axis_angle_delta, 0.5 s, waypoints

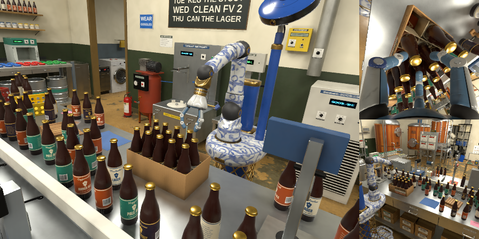R 435 -26 248, 32 1 -95, 95 2 32, 53, tips 0 -35 146, 30 17 146, -30 17 146. Base. Camera 1250 480 632, -77 -54 -34, -59 80 5

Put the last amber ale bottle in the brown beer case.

position: -1.7 10.3 5.0; rotation: 0.04 -0.13 0.99 10.8; gripper: 5.6; thumb: 0.0 -0.1 0.0; index: 0.1 0.0 0.0; middle: -0.1 0.1 0.0
base: 0.0 0.0 0.0
